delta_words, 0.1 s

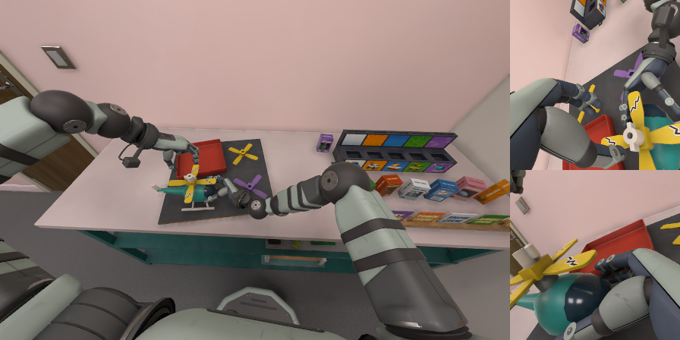R -168 512 351, -98 18 -6, -6 0 100, 81, tips 13 -10 103, 18 89 104, 3 90 105, -11 90 102. L -211 377 349, 0 100 0, -84 0 -54, 49, tips 13 -9 105, 20 -70 106, 5 -71 105, -9 -34 55. Base. Head 8 49. Camera 590, 0 76 65, 100 0 0

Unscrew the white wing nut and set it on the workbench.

R left 17 down 3 near 1 tipaway 0 L right 1 down 8 cw 28 open 1t500501500i500500500m500500500r500500500 B500500500
